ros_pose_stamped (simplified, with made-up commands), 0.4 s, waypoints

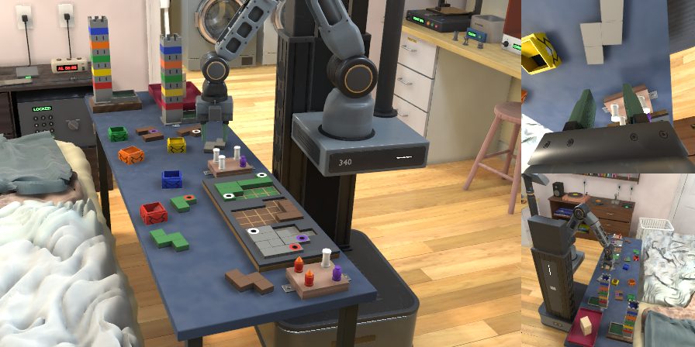R 33 -371 68, 0 0 -100, 16 99 0, 44. Base. Camera 1619 -698 707, -87 25 -42, 26 96 3
pose: {position: {x: 0.0335, y: -0.3706, z: 0.0683}, orientation: {x: 0.082, y: 0.997, z: 0.000, w: 0.002}}
gripper: {position: 0.0439}
base: {forward: 0.0000, left: 0.0000, turn_left: 0.000}

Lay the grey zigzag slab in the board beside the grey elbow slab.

pose: {position: {x: -0.0077, y: -0.3799, z: 0.0543}, orientation: {x: 0.155, y: 0.988, z: -0.001, w: 0.002}}
